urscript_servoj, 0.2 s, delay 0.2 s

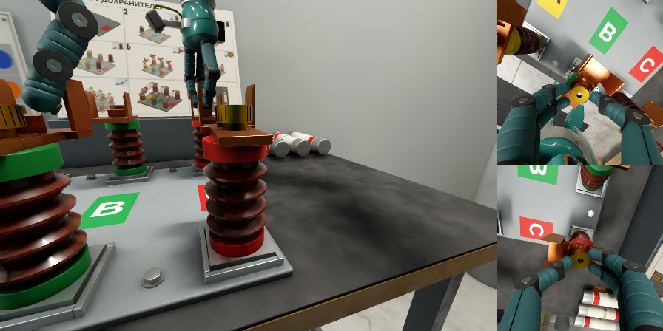R joints 118 56 -72 83 -81 98 -130, 571 -148 152, 1 0 -100, 100 8 1, 21, tips 0 -19 145, 12 19 146, -12 18 147. L joints 138 54 -84 123 -65 80 27, 350 37 152, -1 0 -100, 36 -93 0, 29, tips 0 24 146, 12 -23 147, -12 -22 147. Torso joints 391. Base. Camera 179 -43 141, 85 -44 -29, -46 -89 0
servoj([2.0619, 0.9831, -1.2527, 1.4484, -1.4074, 1.7115, -2.2777]) # right
rq_move(213) # right
set_thumb([0.000, -0.019, 0.145]) # right
set_index([0.012, 0.019, 0.146]) # right
set_middle([-0.012, 0.018, 0.147]) # right
servoj([2.4002, 0.9413, -1.4715, 2.1477, -1.1373, 1.4012, 0.4740]) # left
rq_move(196) # left
set_thumb([0.000, 0.024, 0.146]) # left
set_index([0.012, -0.023, 0.147]) # left
set_middle([-0.012, -0.022, 0.147]) # left
set_torso([0.391])
set_base([0.000, 0.000, 0.0000])

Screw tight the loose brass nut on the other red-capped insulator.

servoj([2.0772, 0.9776, -1.2918, 1.4376, -1.3903, 1.6940, -1.6286]) # right
rq_move(229) # right
set_thumb([0.000, -0.014, 0.144]) # right
set_index([0.012, 0.016, 0.145]) # right
set_middle([-0.012, 0.016, 0.146]) # right
servoj([2.3931, 0.9391, -1.4759, 2.1478, -1.1425, 1.3964, 0.4732]) # left
rq_move(195) # left
set_index([0.012, -0.022, 0.147]) # left
set_torso([0.393])
set_base([0.000, 0.000, -0.0001])
